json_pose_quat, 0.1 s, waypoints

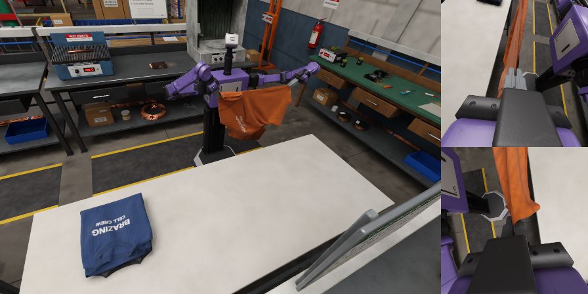R 414 -254 1256, 0 50 -87, 100 0 0, 7. L 413 337 1244, 0 -85 -53, -100 0 0, 4. Base. Camera 1482 -787 1909, -65 36 -67, 43 90 7
{"right": {"position": [0.414, -0.254, 1.256], "rotation": [0.184, -0.682, -0.684, -0.182], "gripper": 0.007}, "left": {"position": [0.413, 0.337, 1.244], "rotation": [0.343, 0.618, -0.618, 0.344], "gripper": 0.004}, "base": [0.000, 0.000, 0.000]}

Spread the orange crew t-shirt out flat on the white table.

{"right": {"position": [0.415, -0.254, 1.257], "gripper": 0.008}, "left": {"rotation": [0.342, 0.619, -0.619, 0.343], "gripper": 0.005}, "base": [0.000, 0.000, -0.001]}
